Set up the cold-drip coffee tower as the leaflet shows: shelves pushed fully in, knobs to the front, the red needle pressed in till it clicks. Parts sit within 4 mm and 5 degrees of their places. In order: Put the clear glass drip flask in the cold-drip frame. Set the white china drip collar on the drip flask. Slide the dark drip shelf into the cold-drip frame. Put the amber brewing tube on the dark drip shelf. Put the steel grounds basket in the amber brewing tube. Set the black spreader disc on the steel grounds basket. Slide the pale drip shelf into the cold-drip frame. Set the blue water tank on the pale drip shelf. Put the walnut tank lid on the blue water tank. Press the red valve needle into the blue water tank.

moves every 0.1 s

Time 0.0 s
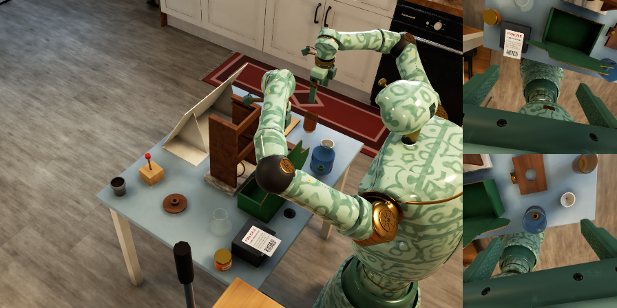C546 R585761585499600500555500583110e655719599 L533742498500600500554500584110e527697427

hold
B500498500
B500493500
R501500500 L501499500 B500486501
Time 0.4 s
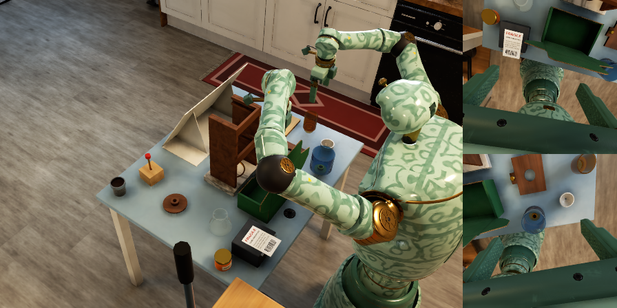C546 R585761586499600501555500583110e655719600 L534742499500600500554500584110e528697428

B500478502
B501471502
B501464502
B501458502
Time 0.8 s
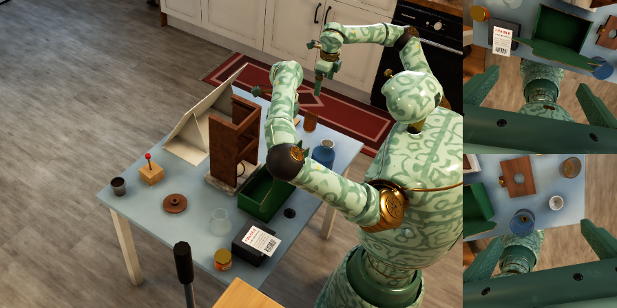C546 R592761597500600500555500584110e661719610 L541742510500600500554500584110e534697437

L501500501 B500453503
B500449503
B501445503
B501442503
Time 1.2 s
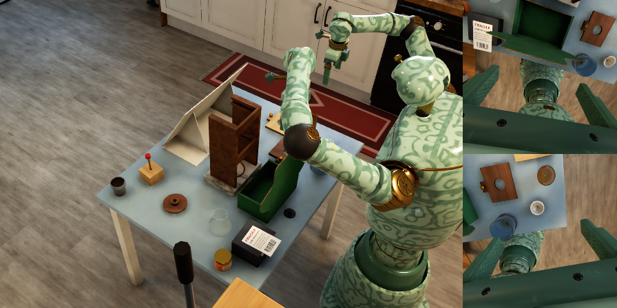C546 R603761615499600500554500584110e671719628 L552742527500600500553500585110e546697454

B501440503
B501439504
B501439504
B501440503
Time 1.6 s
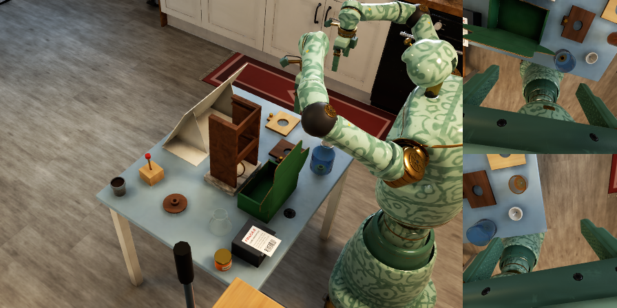C546 R615761637499600500553500585110e683719649 L565742548500600500552500585110e559697475

B501442503
B501445503
B501449503
R500499499 B501454503
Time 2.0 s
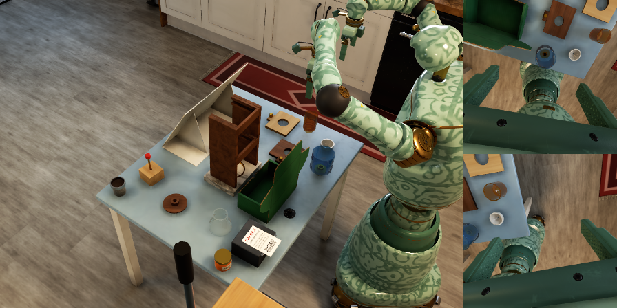C546 R625761656499600500552500585110e693719670 L577742567500600499551500586110e572697494

B500459503
B500465502
B500472501
B500479501
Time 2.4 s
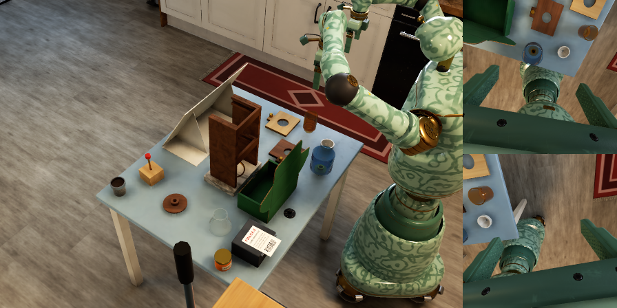C546 R632761667499600500552500585110e700719682 L584742578500600499551500586110e580697506

B500487501
B500494501
B500496503
B499493509
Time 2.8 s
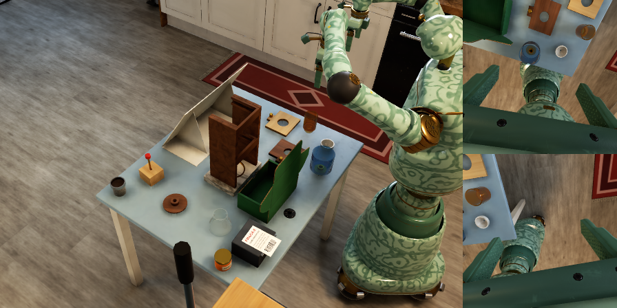C546 R632761669499600500551500586110e702719686 L585742580500600500550500587110e582697509

B499487518
L502499501 B498481526
B497476533
B497471540
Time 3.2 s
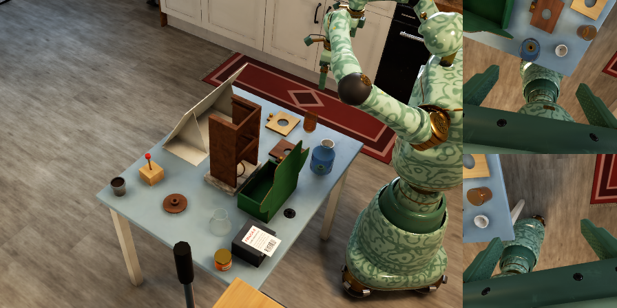C546 R628761670499600500544500590110e697719692 L588742578500600500543500590110e589697507

B497465547
B496460554
B496456559
B496453563
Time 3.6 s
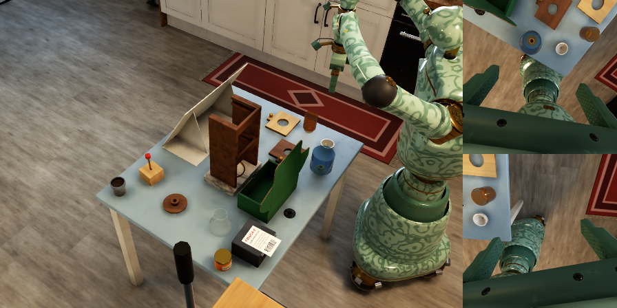C546 R619761672499600500529500596110e684719704 L594742574500600500528500596110e606697505

B496450568
B496447572
B496445574
B495443576
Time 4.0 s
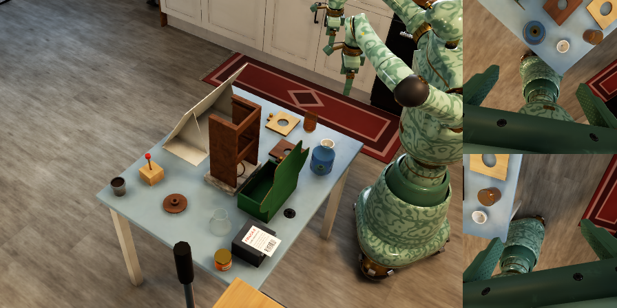C546 R606761672499600500508500600110e664719716 L603742571500600500507500600110e629697505

B495442577
B496442577
B496443576
B496445575
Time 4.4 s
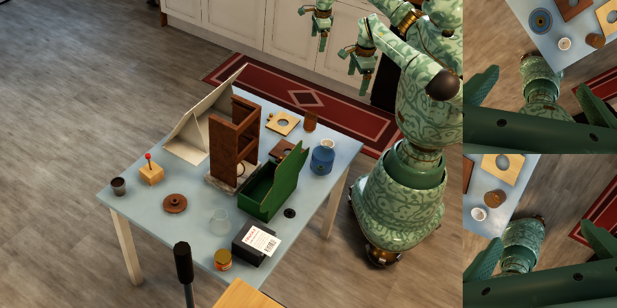C546 R594761669499600500486500599110e640719725 L613742570501600500484500599110e653697512

B496446573
B496448570
B496452565
B496455560
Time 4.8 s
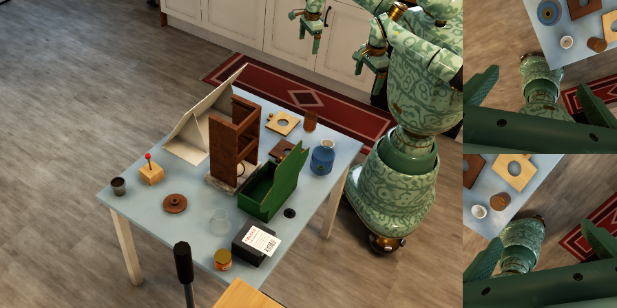C546 R584761664499600500466500594110e617719728 L623742571501600500465500594110e674697522

B496459555
B496463549
B497468543
B497474536
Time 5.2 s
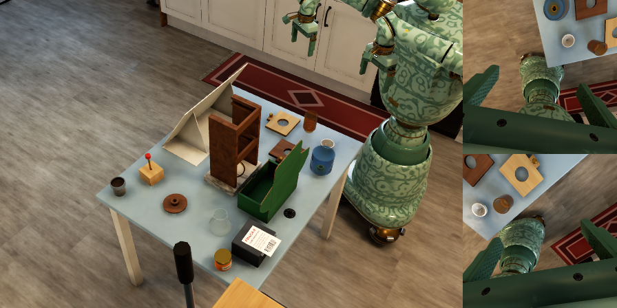C546 R577761660499600500454500589110e600719728 L629742573500600500452500588110e687697532

B498479528
B498485520
B499491513
hold
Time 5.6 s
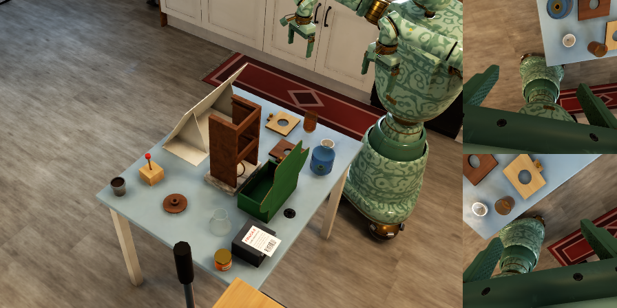C546 R575761657499600500449500586110e593719726 L631742573501600500448500585110e692697537

hold
hold
hold
hold
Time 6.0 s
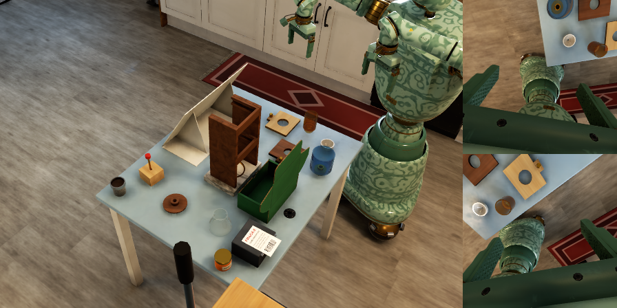C546 R575761657499600500449500586110e593719726 L631742573501600500448500585110e692697537

B500498501
B501494502
B501489504
B502483507
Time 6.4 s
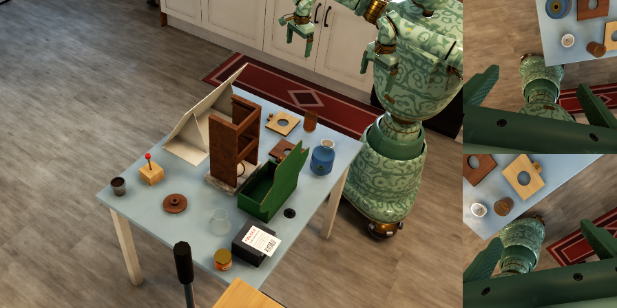C546 R573761659499600500448500585110e591719727 L630742575501600500447500585110e691697539

B503477509
B504471511
B504466513
B504461516
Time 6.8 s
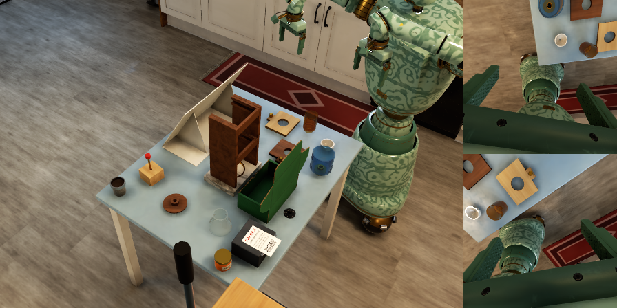C546 R565761664499600500445500584110e581719733 L624742582501600500444500583110e688697548

B505456517
B506452519
B507448520
B507444522
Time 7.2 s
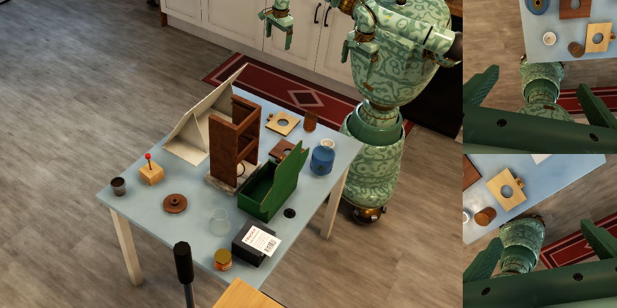C546 R552761672499600500441500580110e565719741 L616742594500600500439500580110e681697562

B508441523
B508439524
B508436525
B509434526
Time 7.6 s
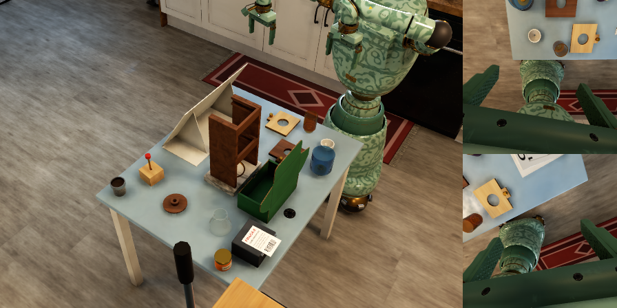C546 R534761681499600500435500576110e543719751 L604742608500600500434500575110e672697580

B509434526
B509433526
B509433526
B509433526
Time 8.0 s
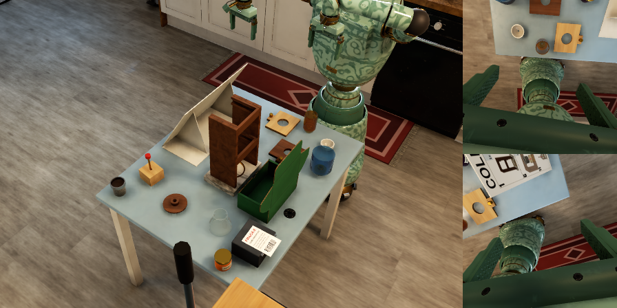C546 R515761689500600499429500571110e518719759 L590742622500600500428500570110e659697599

B508434525
B508435525
B508437524
B508440523
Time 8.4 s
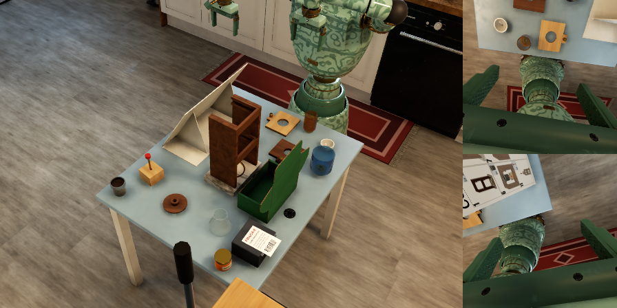C546 R495761696500600499424500565110e493719766 L575742634501600500423500564110e646697617

B508444522
B507447521
B506450519
B506454518
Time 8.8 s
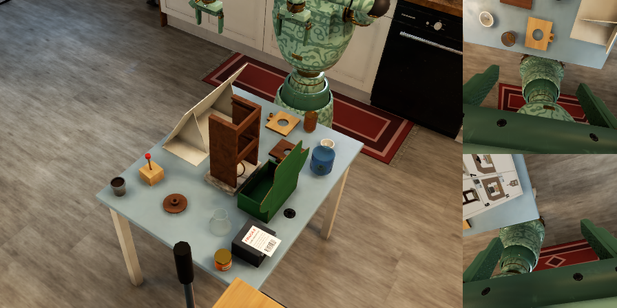C546 R479761700500600499421500561110e472719770 L563742643501600500420500560110e634697631

B505459516
B504464514
B504470512
B503475510
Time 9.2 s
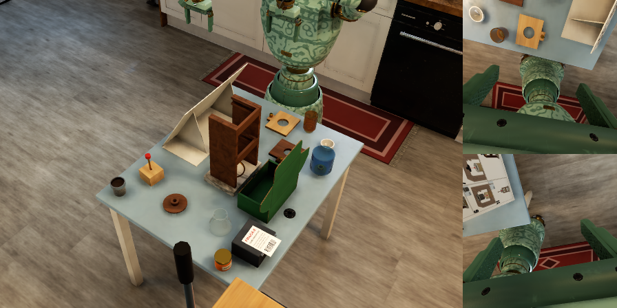C546 R469761702500600499418500557110e458719772 L554742649501600500417500556110e626697640

B502481507
B501487505
B501493503
B500496502
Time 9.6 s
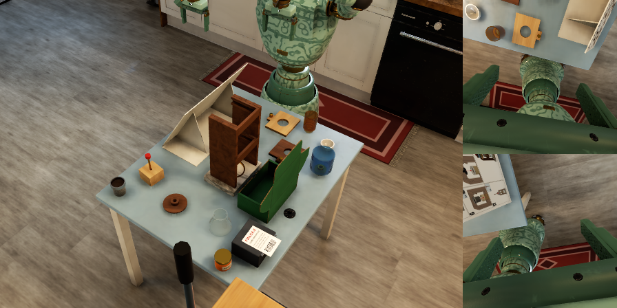C546 R465761703500600499417500556110e453719773 L551742650501600500417500555110e622697643

B500496504
B499493510
B498489516
B497485521
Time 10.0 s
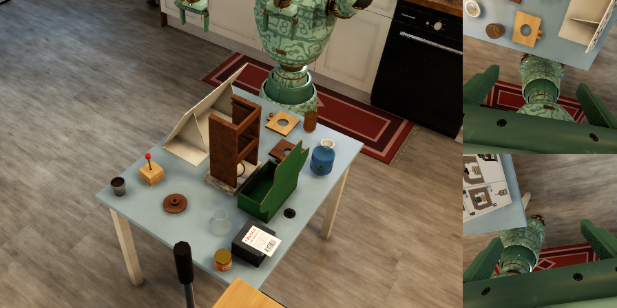C546 R465761701500600499416500554110e450719771 L553742651500600500415500552110e623697646

B497481526
B497477532
B496473537
B495469542
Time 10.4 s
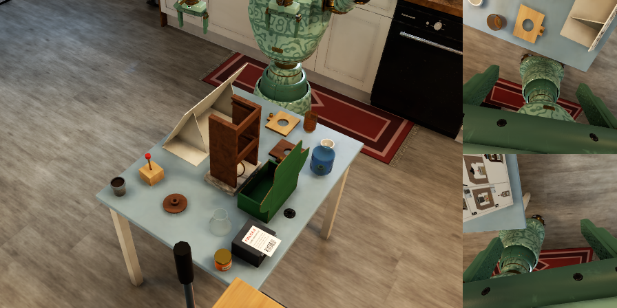C546 R463761696500600499411500545110e442719765 L556742655500600500410500544110e626697656

B495465547
B495462552
B495459556
B495456559
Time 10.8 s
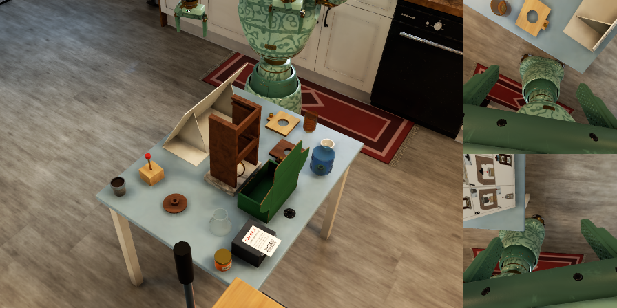C546 R462761688500600499405500531110e431719753 L560742662500600500404500529110e629697673

B494453563
B494451567
B494449570
B494446572
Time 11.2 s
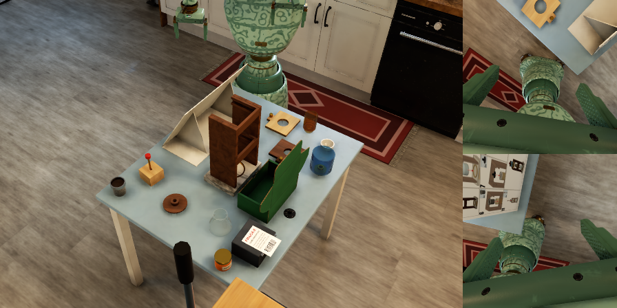C546 R462761677500600499401500511110e419719736 L563742671500600500400500510110e629697695

B494445574
B494444576
B493443578
B493442579
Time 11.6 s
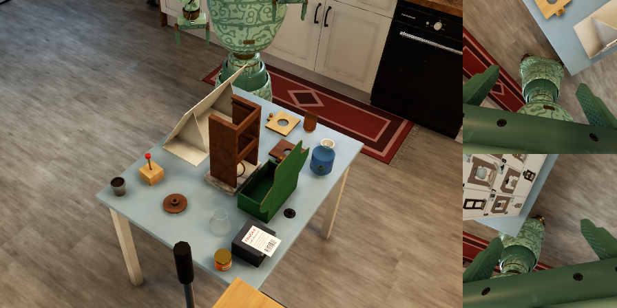C546 R465761665500600499401500489110e410719713 L565742682500600501401500487110e624697720

B494441579
B494441579
B494442579
B494442578
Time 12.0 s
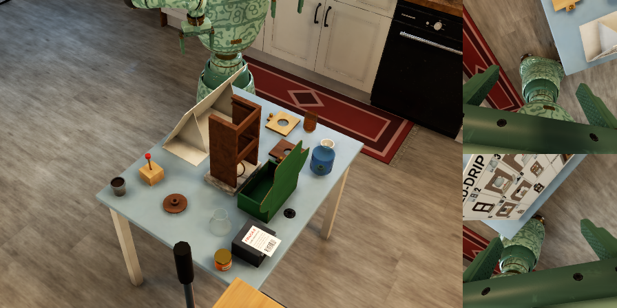C546 R471761654500600499406500466110e406719688 L564742693500600501407500465110e612697744

B493443577
B493444575
B494445574
B494447572
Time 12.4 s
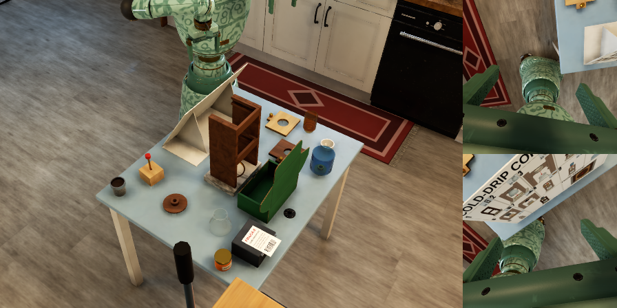C546 R478761645500600499416500446110e408719664 L560742704500600500417500445110e596697764

B494449570
B494451566
B495454562
B495457559
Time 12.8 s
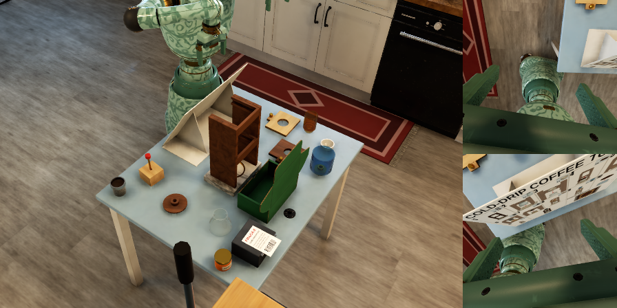C546 R486761639501600500428500431110e414719643 L555742712500600500429500430110e579697778

B495459555
B495462551
B495466546
B496470541
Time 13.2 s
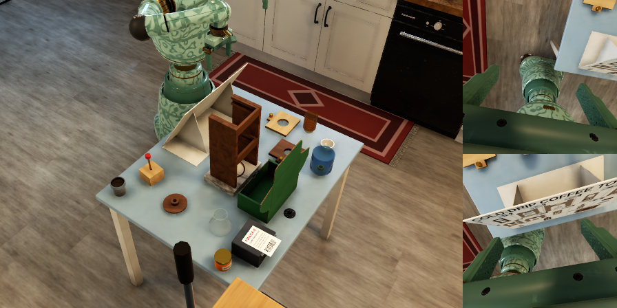C546 R493761635501600500438500421110e421719628 L551742717500600500440500420110e564697787

B496474536
B496477531
B497481526
B498485520
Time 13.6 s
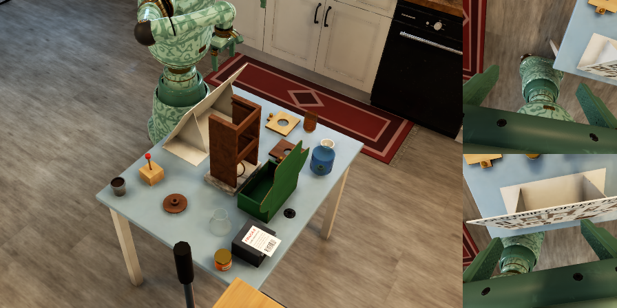C546 R497761633501600500445500416110e427719619 L548742720500600500447500415110e554697791

B498489514
B499493509
hold
B500495501
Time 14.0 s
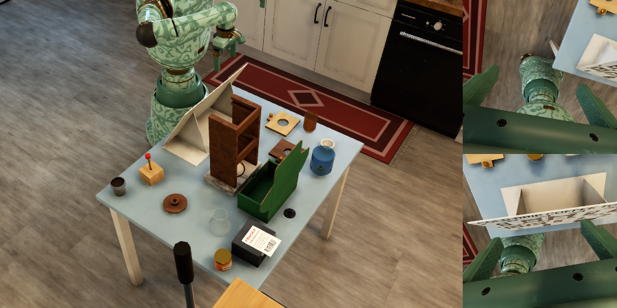C546 R498761633501600500447500415110e429719617 L547742721500600500449500414110e551697792

B501487501
B501477503
B502468503
B502460504
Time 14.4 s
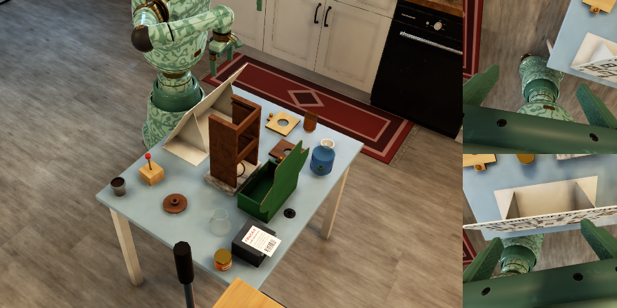C546 R494761623501600500448500415110e426719609 L542742712500600500449500414110e546697785

B503454505
B503449506
B504444507
B504441507
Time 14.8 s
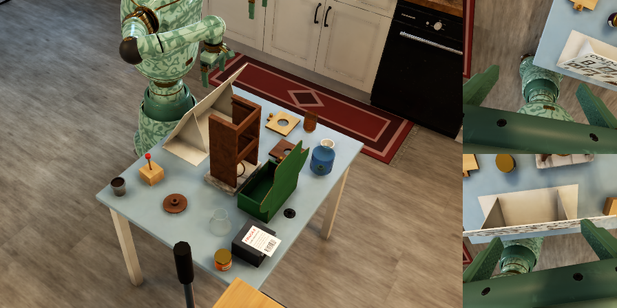C546 R486761605501600500450500414110e418719590 L533742695500600500451500413110e536697768

B504439507
B504440507
B504442506
B503445506
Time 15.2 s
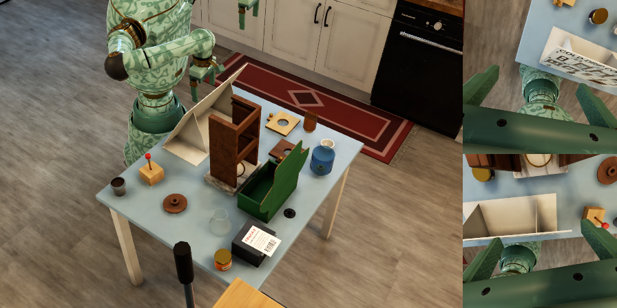C546 R478761583501600500451500413110e410719567 L522742674500600500453500412110e524697748

B503450506
B503457505
B502464504
B501472503
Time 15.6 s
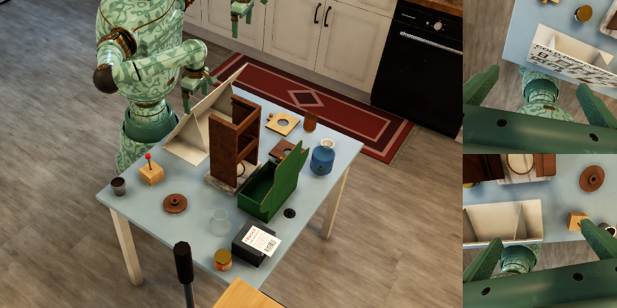C546 R472761569501600500453500412110e404719550 L515742660500600501454500411110e515697732

B501481502
B501490501
hold
hold
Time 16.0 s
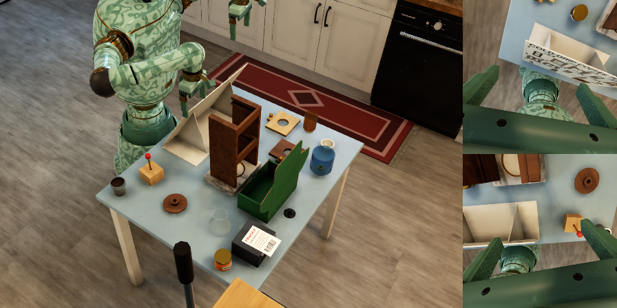C546 R471761566501600500453500412110e402719545 L514742657500600501454500411110e513697728

hold
hold
hold
hold
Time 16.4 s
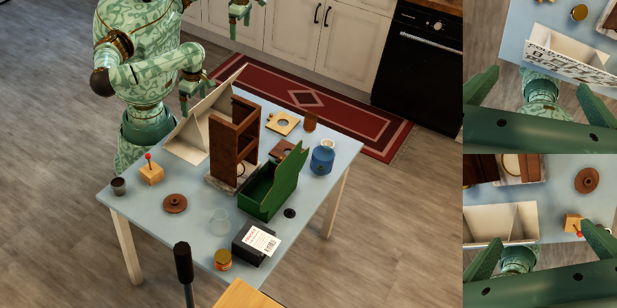C546 R471761566501600500453500412110e402719545 L514742657500600500454500411110e513697728

R502501506499505501460
R505503511497511502460
R508505515496515503460
R509505518496517503470
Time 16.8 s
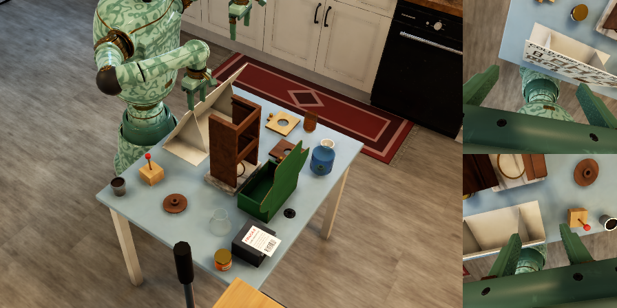C546 R473763570497600496439495421041e407718547 L514742657500600500454500411110e513697728

R509506519495519503500
R508506519495519504500
R508506519496519504500
R509505519497518504500
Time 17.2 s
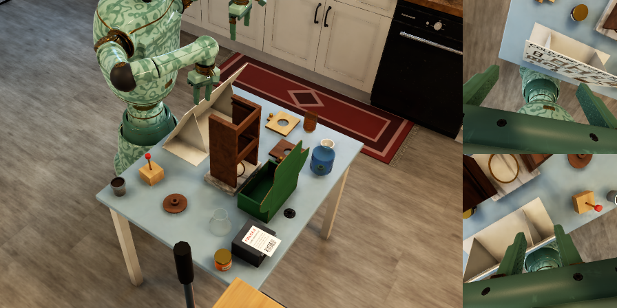C546 R477765578489599491420486442040e418718550 L514742657500600500454500411110e513697728

R509505519497518504500
R509506520497519505500
R508506520498519505500
R508506520498518505500
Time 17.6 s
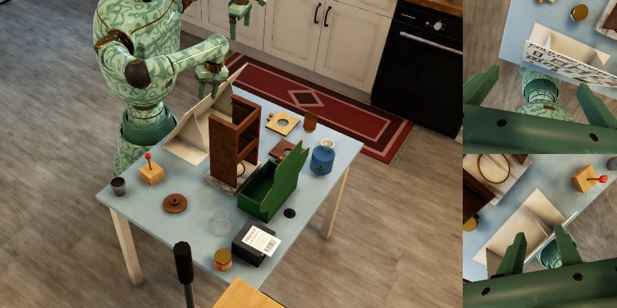C546 R481768586480598492408478466040e428718555 L514742657500600500454500411110e513697728

R508505520498518505500
R508506520499519505500
R509506521499519505500
R509506521499518505500
